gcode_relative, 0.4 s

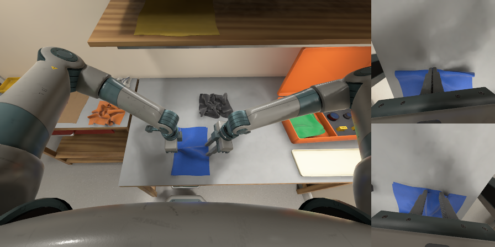R 415 -112 825, -1 31 -95, -100 -3 0, 39. L 418 52 814, 0 -5 -100, 100 2 0, 2. Base. Head 0 58. Camera 124 -1 1536, 53 0 -85, 0 -100 0

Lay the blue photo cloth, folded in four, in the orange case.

T1 G91 G1 X-1.6 Y3.4 Z-3.5 A-2.5 B0.0 C-0.8 S39.5
T2 G91 G1 X0.0 Y0.0 Z0.0 A0.0 B0.0 C0.0 S0.9
